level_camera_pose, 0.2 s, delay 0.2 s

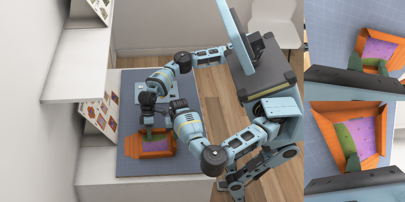R -44 1252 1022, 2 88 -48, 6 -48 -87, 0. L 87 1206 988, -4 100 0, -100 -4 -6, 0. Base. Camera 1279, -2 70 72, 100 2 0
R489813505502588452506452413000 L522802497496600500400496494000 B500500500

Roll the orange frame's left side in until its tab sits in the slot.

R489816505503588453506453412000 L518807496496600500400496494000
